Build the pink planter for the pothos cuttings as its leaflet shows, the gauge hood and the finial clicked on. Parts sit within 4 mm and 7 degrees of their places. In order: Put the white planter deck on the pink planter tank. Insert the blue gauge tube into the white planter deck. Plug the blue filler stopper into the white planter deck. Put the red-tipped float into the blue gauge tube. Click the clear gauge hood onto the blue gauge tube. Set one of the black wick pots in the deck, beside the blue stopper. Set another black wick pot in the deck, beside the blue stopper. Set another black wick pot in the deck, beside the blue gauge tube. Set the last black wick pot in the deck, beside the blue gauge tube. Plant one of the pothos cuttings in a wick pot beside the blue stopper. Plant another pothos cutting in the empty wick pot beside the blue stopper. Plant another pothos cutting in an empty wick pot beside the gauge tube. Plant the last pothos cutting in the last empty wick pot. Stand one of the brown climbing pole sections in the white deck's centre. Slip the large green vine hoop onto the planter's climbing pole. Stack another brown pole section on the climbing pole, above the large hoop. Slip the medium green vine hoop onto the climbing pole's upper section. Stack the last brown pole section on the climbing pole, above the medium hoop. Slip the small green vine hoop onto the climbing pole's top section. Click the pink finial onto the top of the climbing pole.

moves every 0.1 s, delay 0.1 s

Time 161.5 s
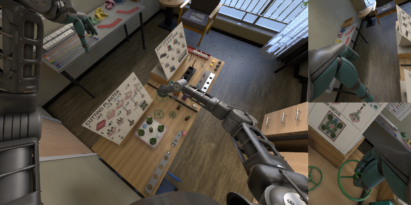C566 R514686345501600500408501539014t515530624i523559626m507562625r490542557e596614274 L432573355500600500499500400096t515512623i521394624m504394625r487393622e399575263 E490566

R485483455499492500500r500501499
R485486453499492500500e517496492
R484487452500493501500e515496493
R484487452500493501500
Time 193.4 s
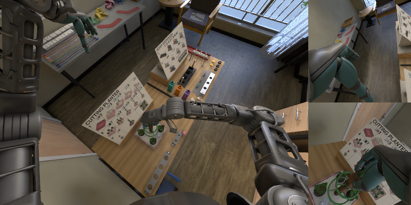C566 R493643281499600494400500506034t515520625i525568626m506570625r490542557e607603275 L432573355500600500499500400096t515512623i521394624m504394625r487393622e399575263 E490566

R501462503t500497499i499509499m500506500r500498508
R501468504t500501500e499484509
R503480507r500500504
R506500513500501500500i500499500
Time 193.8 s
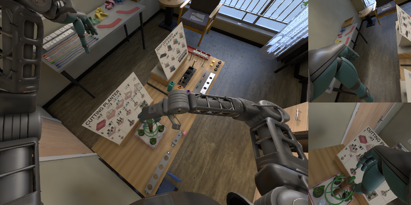C566 R493631282499600494400500506045t515517624i524577625m506576625r490540564e607598278 L432573355500600500499500400096t515512623i521394624m504394625r487393622e399575263 E490566

R509518520
R513531526500501500500
R515538530501501500500
R516542531
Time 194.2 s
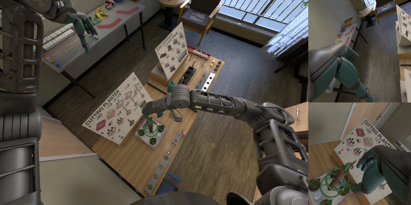C566 R498640292499600494400500507044t515517624i524576625m506576625r490540566e610598276 L432573355500600500499500400096t515512623i521394624m504394625r487393622e399575263 E490566

R516543530501501499500
R518544528502502499500
R520544525
R524544522501501500500
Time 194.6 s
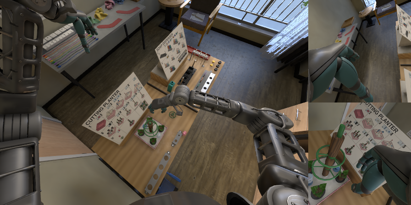C566 R507661306500600496400500509044t515517624i524576625m506576625r490540566e612603271 L432573355500600500499500400096t515512623i521394624m504394625r487393622e399575263 E490566

R526543520501502500500
R528543516502502500500e506505491
R529544513e506505491
R532543511501501500500e505507490
